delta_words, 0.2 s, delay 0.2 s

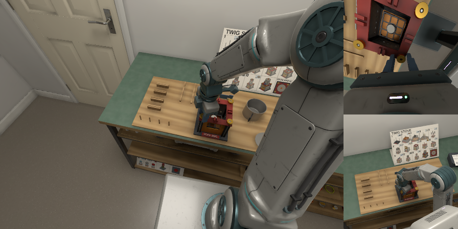R 129 566 399, 0 100 0, 20 0 -98, 33. Camera 709, 0 81 58, 100 0 0

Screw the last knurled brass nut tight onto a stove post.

R right 0 ccw 53 tipright 1
